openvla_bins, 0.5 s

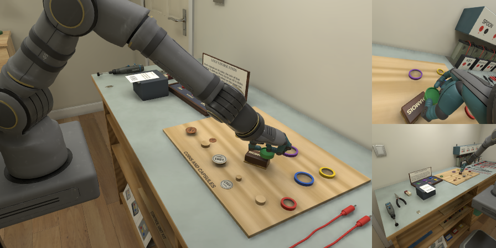R 200 68 681, 9 58 81, 98 10 -18, 18, tips 14 17 91, 14 60 92, 5 36 57. Base. Camera 456, 0 -87 -50

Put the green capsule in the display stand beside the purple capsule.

107 75 201 128 128 128 48 128 128 128 128 128 128 128 128 128 128 128 128
